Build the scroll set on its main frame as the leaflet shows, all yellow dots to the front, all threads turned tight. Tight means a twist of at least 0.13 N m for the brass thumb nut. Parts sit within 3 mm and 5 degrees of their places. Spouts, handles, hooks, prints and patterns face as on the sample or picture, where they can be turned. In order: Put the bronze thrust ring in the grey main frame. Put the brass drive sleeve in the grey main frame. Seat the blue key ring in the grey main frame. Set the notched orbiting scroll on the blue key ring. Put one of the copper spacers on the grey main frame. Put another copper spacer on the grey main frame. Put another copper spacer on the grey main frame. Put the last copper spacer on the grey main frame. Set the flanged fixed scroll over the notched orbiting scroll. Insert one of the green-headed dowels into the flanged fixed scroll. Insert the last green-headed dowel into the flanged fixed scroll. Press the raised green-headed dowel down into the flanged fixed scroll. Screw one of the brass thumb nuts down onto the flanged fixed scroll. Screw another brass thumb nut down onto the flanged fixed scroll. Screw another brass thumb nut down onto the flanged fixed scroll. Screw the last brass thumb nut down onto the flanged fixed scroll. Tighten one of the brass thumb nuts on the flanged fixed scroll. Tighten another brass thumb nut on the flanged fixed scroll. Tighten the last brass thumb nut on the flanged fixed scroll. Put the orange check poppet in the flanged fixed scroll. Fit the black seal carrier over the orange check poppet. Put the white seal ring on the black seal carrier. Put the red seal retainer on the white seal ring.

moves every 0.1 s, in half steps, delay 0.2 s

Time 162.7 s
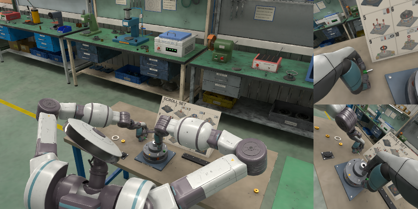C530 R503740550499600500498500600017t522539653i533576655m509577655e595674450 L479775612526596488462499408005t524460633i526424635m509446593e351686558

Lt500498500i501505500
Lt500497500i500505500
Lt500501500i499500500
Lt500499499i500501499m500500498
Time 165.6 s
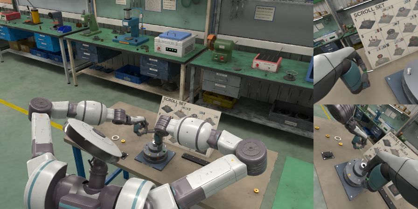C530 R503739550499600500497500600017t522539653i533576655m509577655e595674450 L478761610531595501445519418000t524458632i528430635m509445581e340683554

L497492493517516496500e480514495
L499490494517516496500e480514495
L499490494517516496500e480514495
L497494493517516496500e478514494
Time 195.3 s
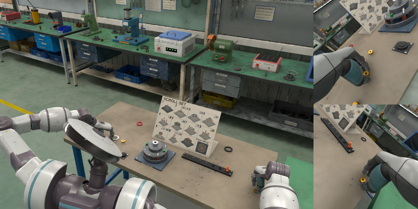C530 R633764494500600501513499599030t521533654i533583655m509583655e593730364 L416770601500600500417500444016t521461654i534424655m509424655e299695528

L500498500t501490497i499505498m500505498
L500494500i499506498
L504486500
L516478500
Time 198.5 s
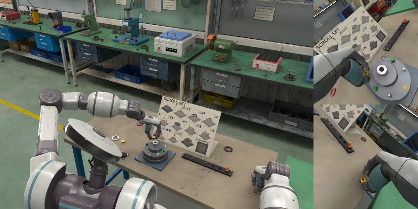C530 R633764495500600501513499599030t521533654i533583655m509583655e593730364 L494747581500600500414500449015t522459653i534424654m509424654e359670556

L498508499
L498510499501500498500
L500512500501500498500
L500514500
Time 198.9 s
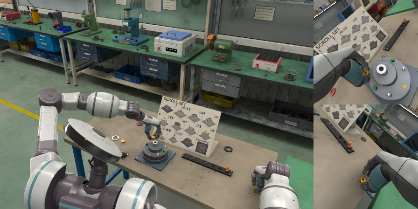C530 R633764494500600501513499599030t521533654i533583655m509583655e593730364 L494748581501600500414501449015t522459653i534424654m509424654e358671556

L500518500
L500518500
L500518500
L500514500
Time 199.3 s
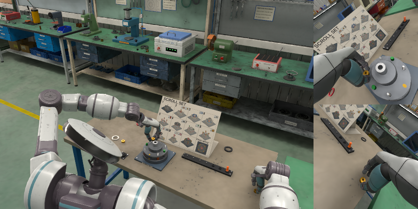C530 R633763494500600501513499599030t521533654i533583655m509583655e593730364 L494750581501600500414501449015t522459653i534424654m509424654e358672556

L500510500
hold
L500508500
hold
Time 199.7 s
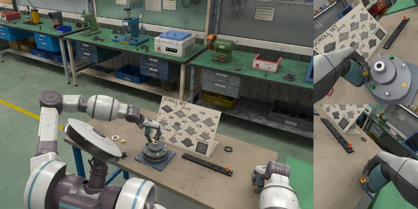C530 R633763494500600501513499599030t521533654i533583655m509583655e593730364 L494753581502600501414502449014t522459653i534424654m509424654e358673557

hold
L500504500t501495499i500502499m500502499e501494498
L500500500t500501500i500501500m500501500
Li500499500m500499500
L502500501t500501500
L511496505499498502500i500499500m500499500
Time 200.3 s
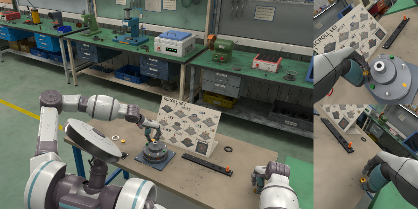C530 R633764494500600501513499599030t521533654i533583655m509583655e593730364 L494752581501600501414501449016t522460653i534424654m509424654e358672557

L519492511498498503500t500501500i500498500m500498500
L516494524t500504500i500495500m500495500
L510496537t501504499i500493500m500493500
L515498540t500500498e518502504
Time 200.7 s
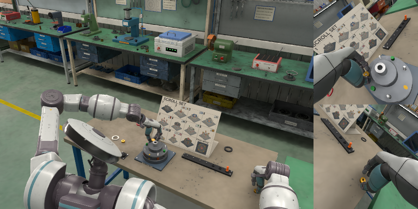C530 R633763494500600501513499599030t521533654i533583655m509583655e593730364 L496752582500600499415499448025t521467654i534422654m509422654e362672557

L527498533
L539500512t501495498
L542500493t502494499
L533500473t504495499
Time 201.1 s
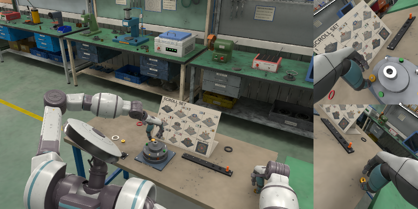C530 R633763495500600501513499599030t521533654i533583655m509583655e593730364 L499751589500600499415499448037t519473653i534416654m509416654e366673558

L519498462t507498501
L508484465t507502501
L496470476t505503502e496476491
L470474484t501503501e470480488
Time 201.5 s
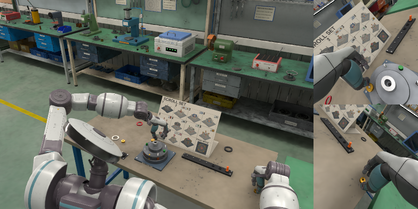C530 R633764495500600501513499599030t521533654i533583655m509583655e593730364 L505752586499600499414499448029t520464651i534416654m509416654e370673559

L447492486t498502501e449488488
L453518497e455510496
L475530510e482518503
L493528526e499518506
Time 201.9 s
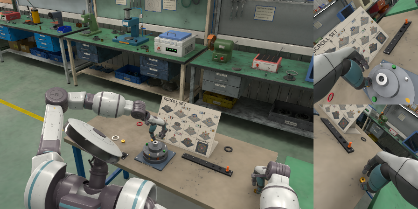C530 R633764494500600501513499599030t521533654i533583655m509583655e593730364 L500748581500600500415500448032t524468653i534416654m509416654e365669557

L503512537
L515502537
L526500530t500495499
L539500512t501493499
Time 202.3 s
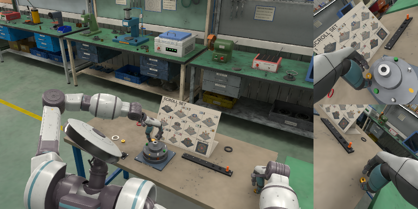C530 R633763495500600501513499599030t521533654i533583655m509583655e593730364 L496752585500600499415499448038t522473654i534416654m509416654e362672557

L542500493t503493499
L535498474t504494499e531488500
L521496461t506498500e517482496
L509482463t506502501e507476493
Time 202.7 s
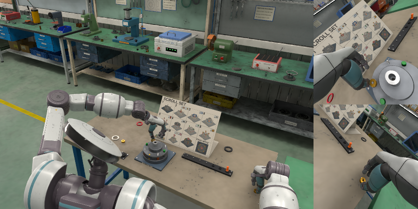C530 R633764495500600501513499599030t521533654i533583655m509583655e593730364 L503752589499600499414499448030t517466652i534416654m509416654e369673559

L496470476t504503501e495480492
L471476487500500500500t500504501e469486490
L449494488
L453516497t498503500
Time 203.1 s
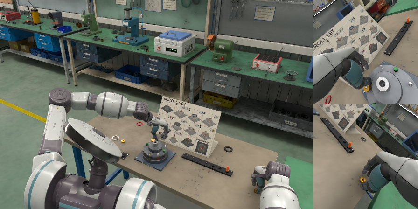C530 R633763494500600501513499599030t521533654i533583655m509583655e593730364 L505749583500600500415500448030t523465653i534416654m509416654e370670558

L475526510
L493526526
L501514536t499500500
L514502539e516504505
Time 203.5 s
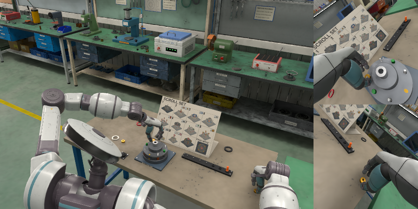C530 R633763494500600501513499599030t521533654i533583655m509583655e593730364 L496751583500600500414500448034t522470653i534416654m509416654e362672557

L528500531t500495500
L539500512t501494500
L542502493t502494500
L533500473t504495500
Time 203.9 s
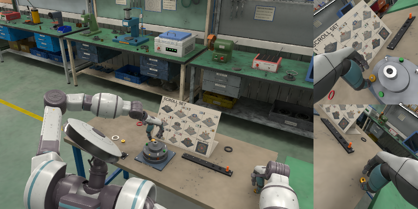C530 R633763495500600501513499599030t521533654i533583655m509583655e593730364 L498752589500600499414499448037t519473653i534416654m509416654e365673558

L520496460t506498500
L508482465t506502500e504480493
L497470475t504504501e495474490
L472474485t501504501e470480488
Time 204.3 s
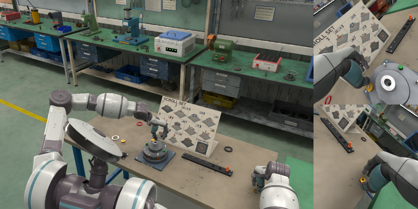C530 R633764495500600501513499599030t521533654i533583655m509583655e593730364 L505752586499600499414499448027t520463653i534416654m509416654e370673559

L449494488t499503500
L454516498t498502500
L475530510
L493526526
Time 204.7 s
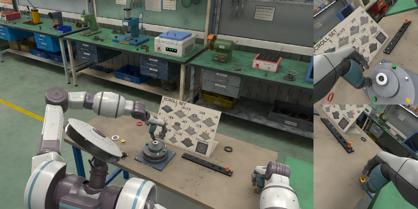C530 R633764494500600501513499599030t521533654i533583655m509583655e593730364 L500748581500600500415500448032t523468653i534416654m509416654e365669557

L501512536
L514504539e516506505
L526504530t500495499e532500505
L539502512t501494499
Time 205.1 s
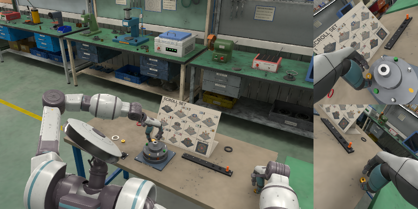C530 R633763494500600501513499599030t521533654i533583655m509583655e593730364 L496752585500600500414499448037t521473654i534416654m509416654e362673558

L542500493t502494499
L534498472t504495500
L521496461t506498500
L508482465t506502501
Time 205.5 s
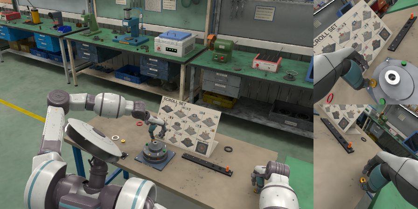C530 R633764495500600501513499599030t521533654i533583655m509583655e593730364 L502753589499600499414499448032t517468652i534416654m509416654e368673559

L496470476t504504501e492476490
L472474485t501504501e470480488
L450492486t499503500e451490489
L454516498t498502500
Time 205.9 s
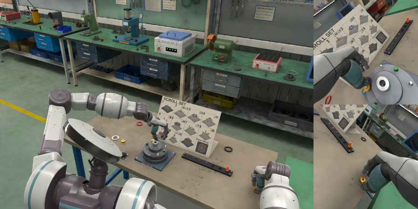C530 R633763494500600501513499599030t521533654i533583655m509583655e593730364 L504749583500600500414500448030t524466653i534416654m509416654e368669557

L475528510
L493526526
L500512538
L514502539t499497500
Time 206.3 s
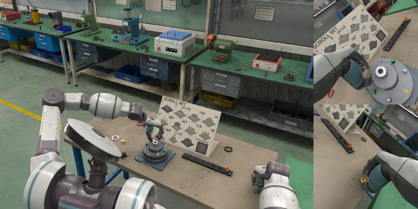C530 R633763494500600501513499599030t521533654i533583655m509583655e593730364 L497751582500600500415500448033t522468653i534416654m509416654e362671557

L528500531e534502506
L539500512t501494499
L542500493t502494499
L533500473t504495499
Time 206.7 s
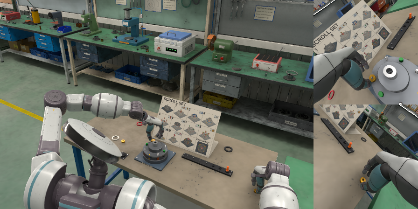C530 R633763495500600501513499599030t521533654i533583655m509583655e593730364 L498752589500600499414499448037t519472654i534416654m509416654e365673558

L519496462t506498500
L509482463t508501501
L504470474t506504502e501476491
L502476489t502504501
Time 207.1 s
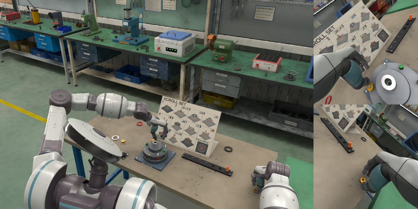C530 R633764495500600501513499599030t521533654i533583655m509583655e593730364 L504752586499600499414499449027t518463651i534416654m509416654e370673559

Lt499503501
L500500500t498502500
hold
hold
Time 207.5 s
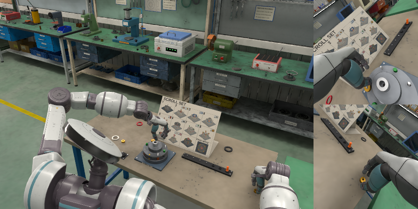C530 R633764494500600501513499599030t521533654i533583655m509583655e593730364 L505748583500600500414499448032t523468653i534416654m509416654e370669558

L500500500
L497500501500498500500t499500500
L487500499500488500500
L474500496500476500500
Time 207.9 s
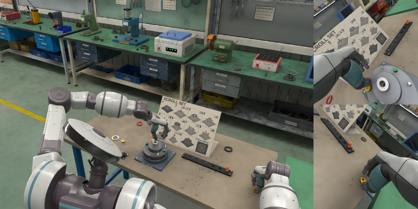C530 R633763494500600501513499599030t521533654i533583655m509583655e593730364 L505748583500600500415499448033t522469653i534416654m509416654e370669558

L465498495500470500500
L464498494500468500500
L464498497502468501500e483492494
L467504496502472501500e480512502
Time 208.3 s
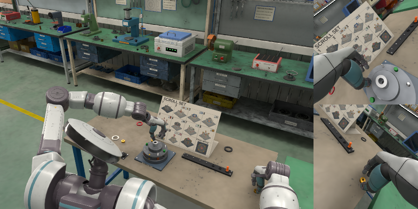C530 R633764495500600501513499599030t521533654i533583655m509583655e593730364 L501748582500600499422499437033t521469653i534416654m509416654e367667556

L479518496500482500500
L491534499
L500528500499498502500
L502512501
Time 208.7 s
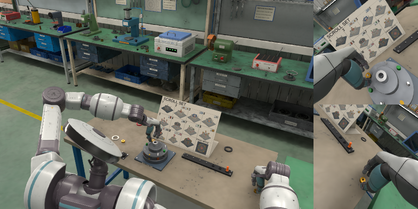C530 R633763494500600501513499599030t521533654i533583655m509583655e593730364 L494749581500600500436500424033t521469653i534416654m509416654e363668556

hold
hold
hold
Lt501500500
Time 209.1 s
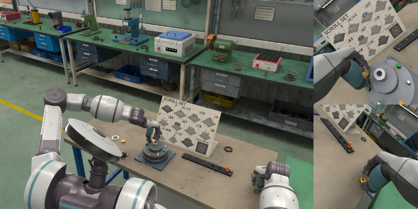C530 R633764494500600501513499599030t521533654i533583655m509583655e593730364 L494753581500600500436500423033t521469653i534416654m509416654e364670557

hold
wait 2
L500502500t500498500i500502500m500502500
L500502500500502500500t500495500i500505500m500505500
L500502500
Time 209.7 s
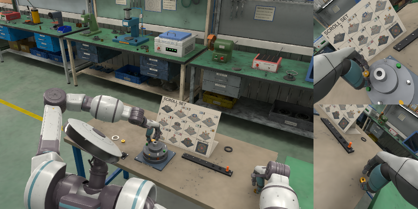C530 R633763494500600501513499599030t521533654i533583655m509583655e593730364 L494753581500600500436499423033t521469653i534416654m509416654e364670557

Lt500495500i500505500m500505500
Lt500496500i500505500m500505500
Lt500496500i500505500m500505500
Lt500496500i500505500m499500500
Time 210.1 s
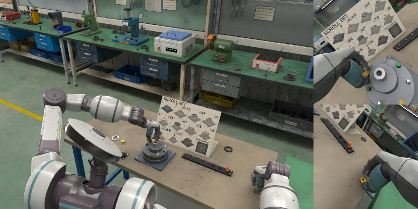C530 R633764494500600501513499599030t521533654i533583655m509583655e593730364 L494753581500600500435499424022t521463653i534421655m509421654e364670557

L500500500500502500500t500500499i499501500m500501500
L500500500500514500500t501488496i499506498m499507497
L500500500500530500500t502478493i498510496m499512495
L500500500500548500500t502476493i498512496m499512495e473520502
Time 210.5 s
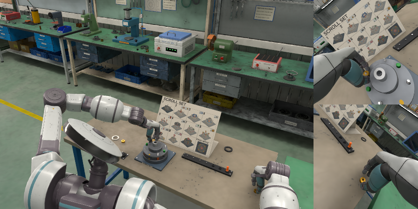C530 R633764494500600501513499599030t521533654i533583655m509583655e593730364 L494753581500600500435499424018t521461653i534424655m509423655e364670557

L500500500500562500500t502477492
L500500500500566500500t502476492i498512496m500511495
L500500500498566499500
L500500500498566499500t500478492e487588520
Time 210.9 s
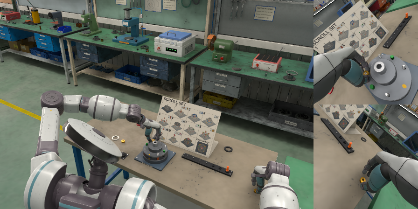C530 R633763495500600501513499599030t521533654i533583655m509583655e593730364 L494753581499600500410499457013t523458653i534425655m508425654e358677558

L500500500498564499500t500474490i497514495m500512495
L501500498498546499500t500471488i497516494m500514494
L501500498500522500500t499469487i497518493
hold
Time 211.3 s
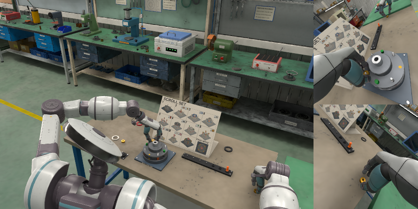C530 R633764495500600501513499599030t521533654i533583655m509583655e593730364 L494753582500600500400500493014t525459653i534424655m508426654e357689561

Lt497469487
hold
R500502500 Lt497479493i498512496m500509496
R500506500 L499498497t499495499i499503499m500502499
R501512498498500499500 L498498499t500501500i500499500m500499500
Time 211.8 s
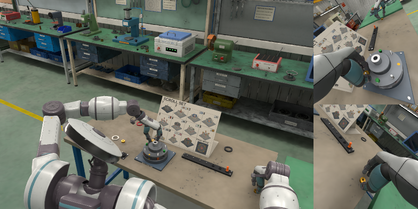C530 R633764495500600501513499599030t521533654i533583655m509583655e593730364 L494753582500600500400500498013t526459653i534424655m509426654e357692561

R501520498
R498524499 Lt500500499i500499500
R498522499 Lt500501500m500500499
R500514500 Lt500503500i500497500m500497500
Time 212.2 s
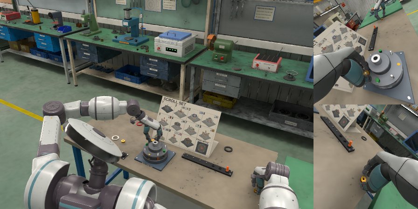C530 R633766494500600500513500599030t521533654i533583655m509583655e593730364 L494753582500600500400500498018t526461653i534422655m509424655e357692561

R500506500 L500500500t498507500i500494499m500493499
L500498500t497506500i499493499m500492500
L500486500t496504500i499496500m500495500
L494474501i500499500m500499500
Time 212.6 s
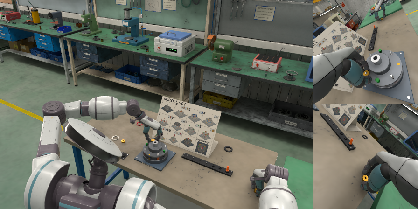C530 R633769494500600500513500599030t521533654i533583655m509583655e593731363 L494753582499600500400499498026t525465653i534418654m509419654e357692561

L480462506500498500500i500501500m500501500
L457466509500494500500e457482486
L427478516500492500500i500501500e434484478
L405492521500490500500e412498472
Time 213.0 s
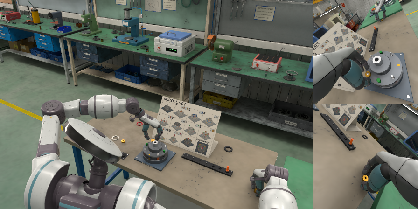C530 R633769494500600500513500599030t521533654i533583655m509583655e593731363 L492747582499600500400499497031t522468653i534416654m509416654e353689560

L391502525500488500500e407512469
L388508525500486500500e401516463
L387510527497486501500e406512459
L388508525499488502500e408514455
